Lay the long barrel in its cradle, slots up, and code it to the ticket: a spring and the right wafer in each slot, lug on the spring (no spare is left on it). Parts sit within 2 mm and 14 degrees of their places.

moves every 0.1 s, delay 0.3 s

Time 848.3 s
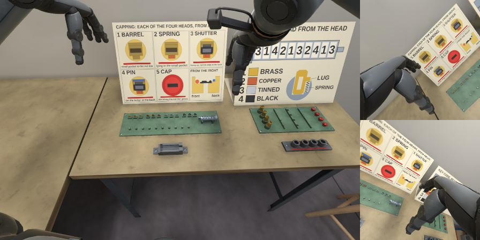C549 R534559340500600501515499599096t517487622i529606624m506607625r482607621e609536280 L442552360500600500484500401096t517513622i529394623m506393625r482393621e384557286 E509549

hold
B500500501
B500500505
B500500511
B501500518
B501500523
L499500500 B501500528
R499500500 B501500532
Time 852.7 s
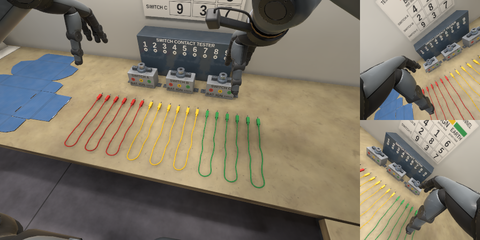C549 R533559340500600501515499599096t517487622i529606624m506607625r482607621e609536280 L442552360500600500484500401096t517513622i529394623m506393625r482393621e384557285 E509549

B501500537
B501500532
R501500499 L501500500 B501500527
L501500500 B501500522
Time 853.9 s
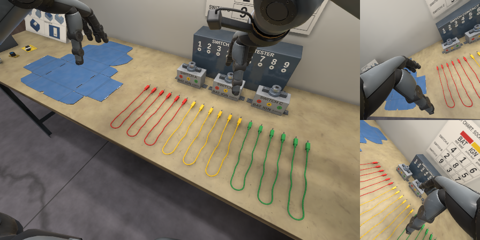C549 R534559340500600501515499599096t517487622i529606624m506607625r482607621e609537280 L442552360500600500484500401096t517513622i529394623m506393625r482393621e384557286 E509549

L502499499 B492500467
B490500462
R501500499 L501500500 B489501457
B488501452
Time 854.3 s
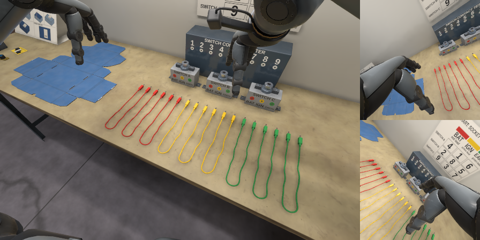C549 R534559340500600501515499599096t517487622i529606624m506607625r482607621e609536280 L442552360500600500484500401096t517513622i529394623m506393625r482393621e384557286 E509549

B486501447
B484501442
R501499499 B483501437
L501499499 B482501433
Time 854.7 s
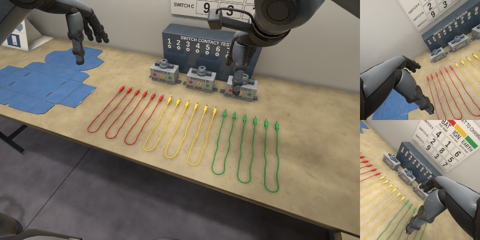C549 R534559340500600501515499599096t517487622i529606623m506607625r482607621e609536280 L443552360500600500484500401096t517513622i529394623m506393625r482393621e384557286 E509549

B482501429
B481502425
R500500500 B479502422
B479502421
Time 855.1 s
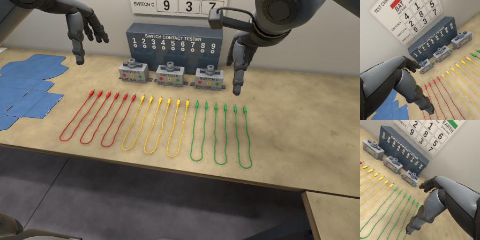C549 R534559340500600501515499599096t517487622i529606624m506607625r482607621e609536279 L443552360500600500484500401096t517513622i529394623m506393625r482393621e384557286 E509549

L500499499 B478502419
B478502417
B478502417
B478502416
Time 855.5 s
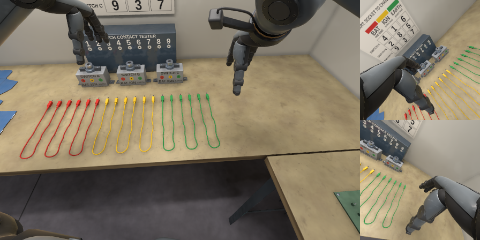C549 R534559340500600501515500599096t517487622i529606624m506607625r482607621e609536279 L443552360500600500484500401096t517513622i529394623m506393625r482393621e384557286 E509549

B478502416
B478502417
B477502417
B478502419
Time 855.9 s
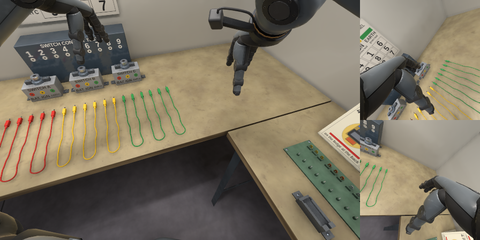C549 R534559340500600501515500599096t517487622i529606623m506607625r482607621e609536279 L443552361500600500484500401096t517513622i529394623m506393625r482393621e384557286 E509549

B479502420
B480502423
B480502426
B481502429
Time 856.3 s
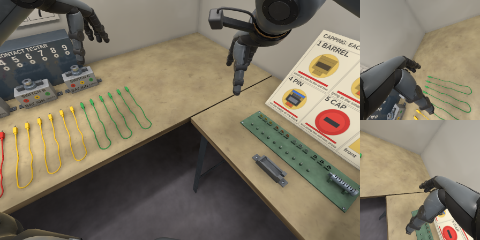C549 R534559340500600501515499599096t517487622i529606624m506607625r482607621e609536279 L443552361500600500484500401096t517513622i529394623m506393625r482393621e384557286 E509549

B482502433
B483502437
L499500500 B484502442
B485501446
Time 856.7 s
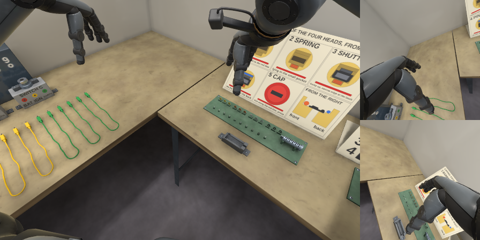C549 R534559340500600501515499599096t517487622i529606623m506607625r482607621e609536279 L443552361500600500484500401096t517513622i529394623m506393625r482393621e384557286 E509549

R499500500 B487501450
B489501455
B490501460
L499500500 B491501466
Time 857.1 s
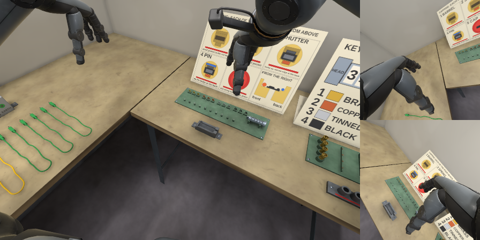C549 R534559340500600501515499599096t517487622i529606624m506607625r482607621e609536279 L443552361500600500484500401096t517513622i529394623m506393625r482393621e384557286 E509549

R499500500 B493501472
B495501478
B496501485
R499500501 L499501501 B497501491
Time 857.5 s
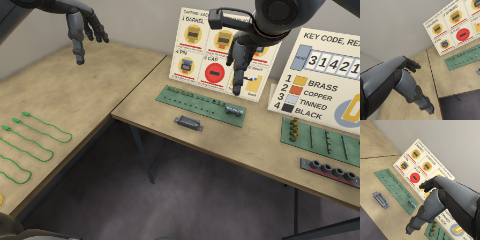C549 R534559340500600501515499599096t517487622i529606624m506607625r482607621e609536279 L442552360500600500484500401096t517513622i529394623m506393625r482393621e384557286 E509549

hold
hold
hold
hold
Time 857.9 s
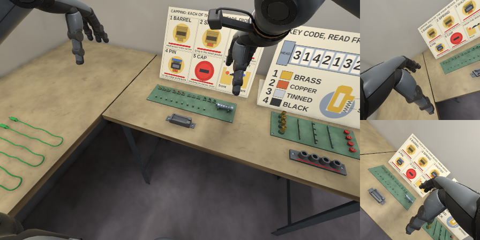C549 R534559340500600501515499599096t517487622i529606624m506607625r482607621e609536280 L442552360500600500484500401096t517513622i529394623m506393625r482393621e384557286 E509549

hold
L500500499
hold
hold
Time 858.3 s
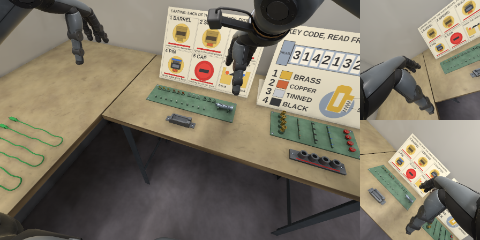C549 R534559340500600501515499599096t517487622i529606623m506607625r482607621e609536280 L442552360500600500484500401096t517513622i529394623m506393625r482393621e384557286 E509549

B500500500
E496495
E490488
E487485
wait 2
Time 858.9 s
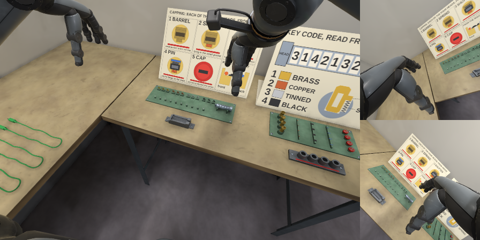C548 R533559340500600501515499599096t517487622i529606623m506607625r482607621e608537281 L441552360500600500485500401096t517513622i529394623m506393625r482393621e383557285 E508549

hold
hold
hold
hold
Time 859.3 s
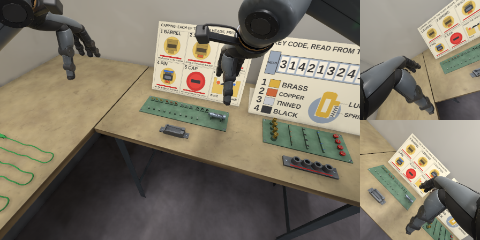C546 R529560341500600501511499599096t517487622i529606624m506607625r482607621e606537284 L436553357500600500489500401096t517513622i529394623m506393625r482393621e381558279 E506546

hold
Rt502501501i500501499
Rt527518503i501510496m500506499r500502499
Rt554547493i502519490m500519496r499511496
Rt556575474i504531478m500529490r498524488
Rt525588456i503527478m500535481r497528484
Rt491570459m500522485r498519487
Rt479540477m500511491r499510492
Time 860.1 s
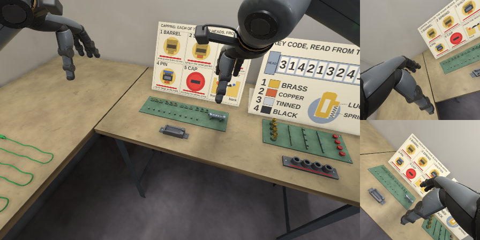C546 R529560341500600501511499599094t547505624i530616619m506615624r482611620e606537284 L436553357500600500489500401096t517513622i529394623m506393625r482393621e381558279 E506546

Rt486514493i500498502m500504496r500504496
Rt495499504i496466520m500486510r500497502
Rt496486515i492419511m500432519r504458519
Rt488475521i492408470m500397486r508412503
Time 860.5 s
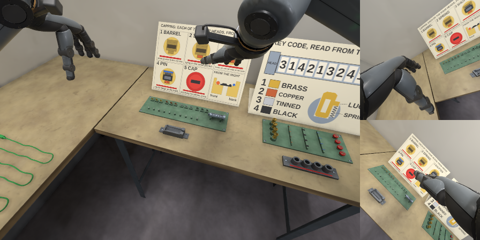C546 R529560341500600501511499599032t568597577i533642597m506648606r479639604e606537284 L436553357500600500489500401096t517513622i529394623m506393625r482393621e381558279 E506546

Rt477473520i496440447m500415451r507408458
Rt480480511m500461444r504444442
Rt487492503
Rt494497500i500500495m500500490
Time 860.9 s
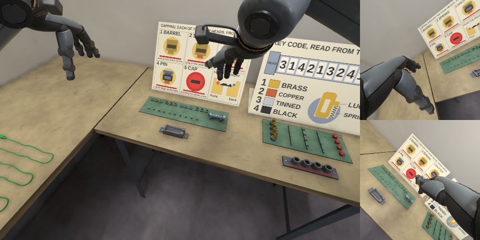C546 R529560341500600501511499599000t559587590i525560607m506578622r483592621e606537284 L436553357500600500489500401096t517513622i529394623m506393625r482393621e381558279 E506546

Rt496497500m500501496r500501494
Rt498496502
Rt499497501i500501498m500500499r500501497 Lm500513500r500505501
Rt499498501 Lm500539491r502527499
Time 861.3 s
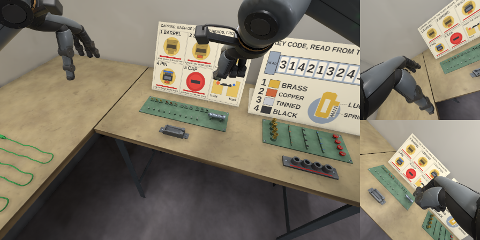C546 R529560341500600501511499599000t540568600i525542567m506540566r487536564e606537284 L436553357500600500489500401096t517513622i529394623m506393625r482393621e381558279 E506546

Li500501500m500556469r505559478
Lm500545455r504558453
Rt499500500 Lm500522462r502533450
Rt499501500i500499499
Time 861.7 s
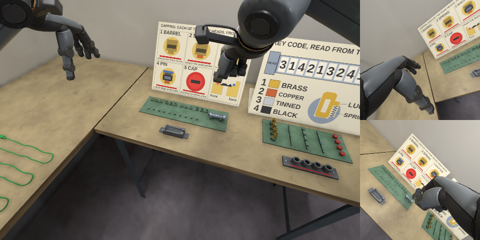C546 R529560341500600501511499599000t539564601i525543565m506540564r487537559e606537284 L436553357500600500489500401094t517513622i529394623m506411623r483403622e381558279 E506546

Lr500500490
Rt499501500 Lr500500497
Lm500500499r500500498
R497501500500499501500
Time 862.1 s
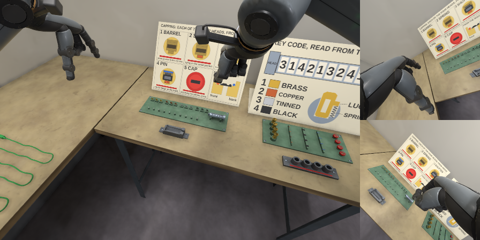C546 R529560341500600501511499599000t538563602i525543565m506540565r487537559e606537284 L436553357500600500489500401071t517513622i529395624m506456577r487460570e381558279 E506546

R490504499499498504500
R482508498497497508500e497502503
R474511497496496511500e498503503
R466513495495495514500e495507506
R459515492493495518500e494509507
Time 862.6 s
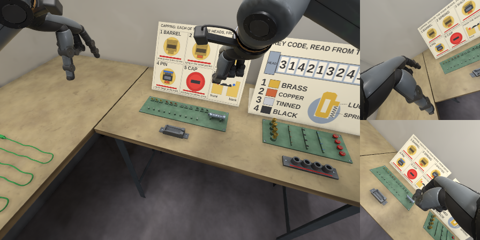C546 R527561341497600500509500600000t538563602i525542564m506540565r487537559e606538285 L436553357500600500489500401071t517513622i529395624m506456575r487460567e381558279 E506546

R453514489492496522500e493508507
R448513485489497525500e494511507
R445510482486497528500e492514508
R443505480483499531500e491515508
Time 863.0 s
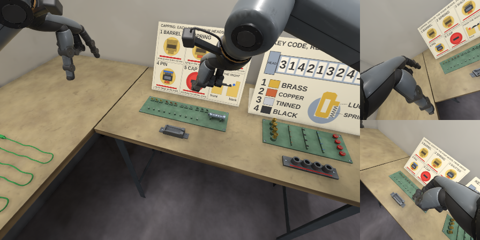C546 R511566338477597491501509600000t538563602i525542564m506540565r487537559e604541287 L436553357500600500489500401071t517513622i529395624m506456575r487460567e381558279 E506546

R442500479480501533500e490515509
R444495480477504534500e488515509
R448490484474507535500e488518508
R454486489472509535500e488520507
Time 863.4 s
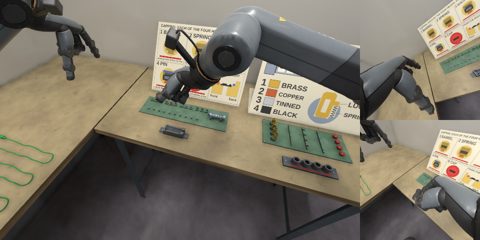C546 R486570330442576472490527596000t538563602i525542564m506540565r487537559e600545291 L436553357500600500489500401071t517513622i529395624m506456575r487460567e381558279 E506546

R460485497469512534500e487518507
R467487505467514533500e487520506
R474490513466516532500e487520505
R481495521466518529500e485518505
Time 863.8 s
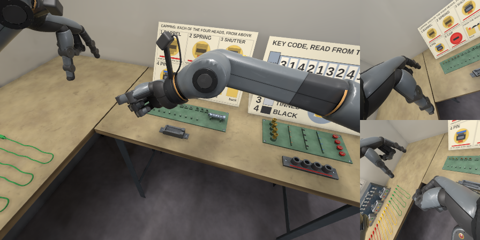C546 R462564323412525459477553582000t538563602i525542564m506540565r487537559e594553295 L436553357500600500489500401071t517513622i529395624m506456575r487460567e381558279 E506546

R488504527466520527500
R495512530466522525500
R501520530468522522500
R505526530470522519500
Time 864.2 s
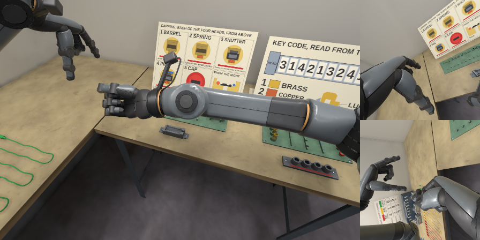C546 R450558329407466483463574557000t538563602i525542564m506540565r487537559e588560298 L436553357500600500489500401071t517513622i529395624m506456575r487460567e381558279 E506546

R509532528473522517500e487515501
R512536523476522514500e487512501
R513536518478520511500e488510501
R514536514481518509500e489510500
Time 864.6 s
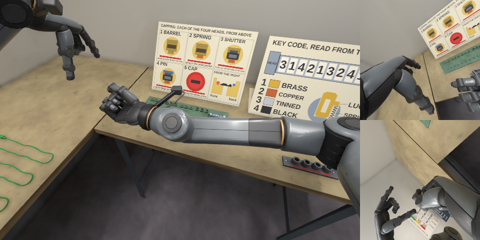C546 R451564344427441533450580533000t538563602i525542564m506540565r487537559e582568299 L436553357500600500489500401071t517513622i529395624m506456575r487460567e381558279 E506546

R514533510485517508500e490508500
R513528507488515506500e491507500
R511523505490512504500e493506500
R508517502493509503500e495504500
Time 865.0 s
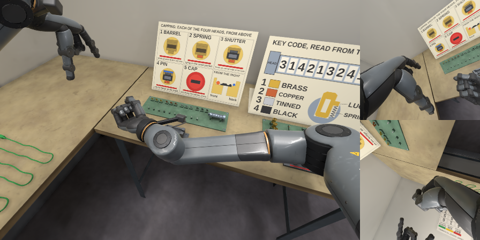C546 R457580354452446570444579523000t538563602i525542564m506540565r487537559e577573299 L436553357500600500489500401071t517513622i529395624m506456575r487460567e381558279 E506546

R506511501496505502500e497502500
R503505500498502501500
R501501500499501500500
hold
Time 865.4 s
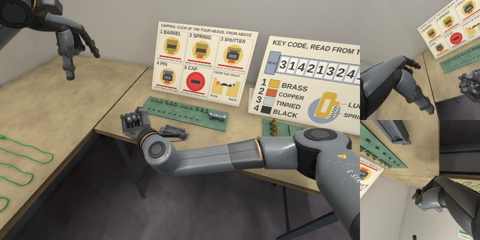C546 R463591356470454584442578522000t538563602i525542564m506540565r487537559e574575299 L436553357500600500489500401071t517513622i529395624m506456575r487460567e381558279 E506546

hold
hold
R502508498 Lt500497501i499508502
R504516497501500500500 Lt500492502i499513502
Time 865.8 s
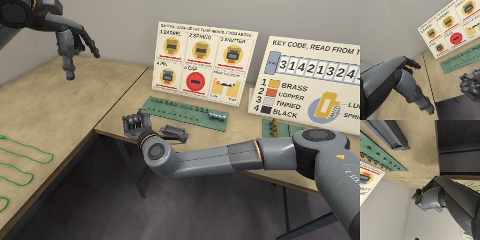C546 R464592357472456585442579522000t538563602i525542564m506540565r487537559e573576299 L436553357500600500489500401071t517513622i529395624m506456575r487460567e381558279 E506546

R505518497502500501500 Lt500488501i499515498
R504515497 Lt500490501i499511495
R503509498 Lt500490498i500510489
Lt500490492i499511487
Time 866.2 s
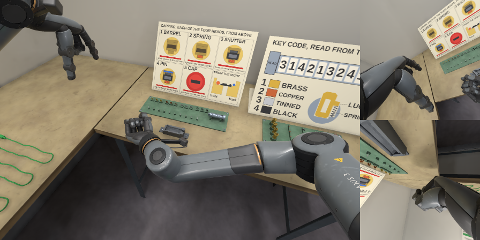C546 R465596356473455585442578523000t538563602i525542564m506540565r487537559e574578298 L436553357500600500489500401060t517507623i528406625m506456575r487460567e381558279 E506546

Lt500488486i499511490
Lt500489486i499510495
Lt500490491i500504498
Lt500490496i500504499
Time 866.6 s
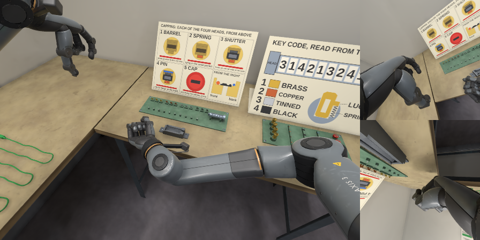C546 R466600355473454584441578523000t538563602i525542564m506540565r487537559e574580297 L436553357500600500489500401037t517492619i527422612m506456575r487460567e381558279 E506546

Lt500498499i500505499
Lt500495499i499510497m500500497r500500498
Lt500499500i500500501m500501500r500501500
Li500500501m500500501r500500501
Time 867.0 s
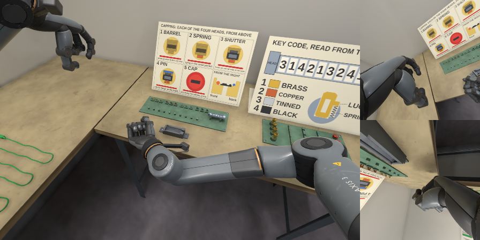C546 R466600355473454585442578523000t538563602i525542564m506540565r487537559e574580297 L436553357500600500489500401020t517479607i526429609m506456575r487460567e381558279 E506546

L502501501t500499501i500495502r500500501
L506503503500500499500t500499500
L512505506500500498500i500498500
L517507508499500498500e504498508
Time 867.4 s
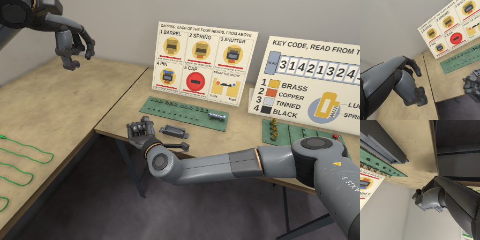C546 R466600355473454585442578523000t538563602i525542564m506540565r487537559e574580297 L436553357500600500489500401017t517478607i526433609m506456575r487460567e381558279 E506546

L522509509499500497500e506496511
L527511511500500497500e506497511
L532514512500501496500e508498513
L536515511499501496500e511495517
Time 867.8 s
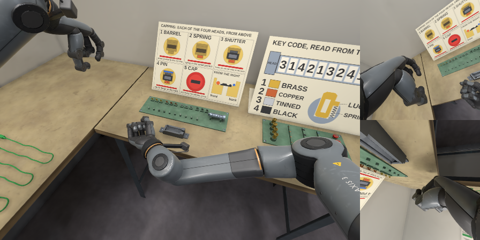C546 R466600355473454585442578523000t538563602i525542564m506540565r487537559e574580297 L442556359503600499489499401017t517477607i526431609m506456575r487460567e383558282 E506546

L539518511499500497500e511494517
L541520510499500497500e513493518
L543520508499501497500e513492517
L543522506e514489517
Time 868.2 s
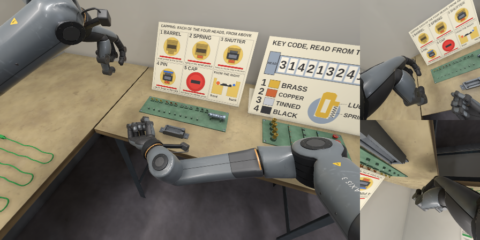C546 R466600355473454585442578523000t538563602i525542564m506540565r487537559e574580297 L457562364507600497488498401017t517477607i526431609m506456575r487460567e387556288 E506546

L542524505500500499500e514487516
Re500500501 L539526504e515484516
Re500501501 L536527502500500500500e516484515
L531526501e516483513
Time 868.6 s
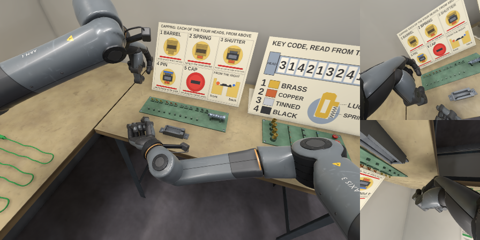C546 R466600355473454584441578524000t538563602i525542564m506540565r487537559e574581297 L475572367510599496487497401017t517477607i526431609m506456575r487460567e393553296 E506546

L526526500500499501500e516482512
L521525500501499502500e515481510
L515524501502499503500e514481508
L510522501501499503500e512483506
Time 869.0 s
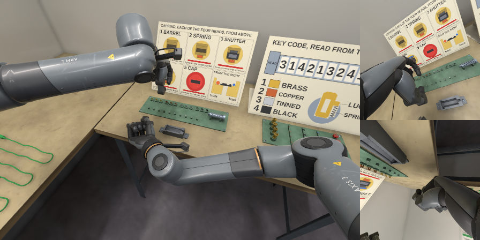C546 R466600355473454585442578523000t538563602i525542564m506540565r487537559e574580297 L490583368509599495488496401017t517477607i526431609m506456575r487460567e400545303 E506546

L505519502501498502500e512483505
L502517502502498502500e510484503
L500514502502499503500e508486502
L498511503502499503500e508488502
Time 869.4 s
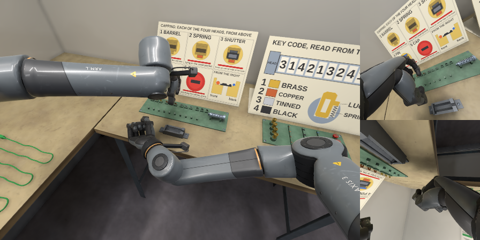C546 R466600355473454585441578523000t538563602i525542564m506540565r487537559e574580297 L496593369505600497490497401017t517477607i526431609m506456575r487460567e407537307 E506546

L497508503e506490501
L498505502501499501500e504493500
L498503501e503496500
hold
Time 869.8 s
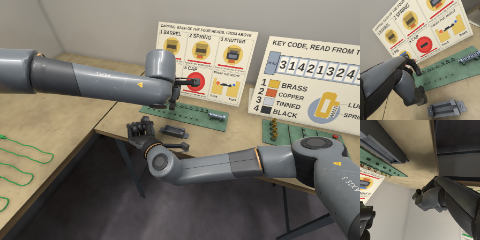C546 R466600355473454585441578523000t538563602i525542564m506540565r487537559e574580297 L496599370501600499492500400017t517477607i526431609m506456575r487460567e411531308 E506546

hold
hold
L510501500
L521503501
L531505501
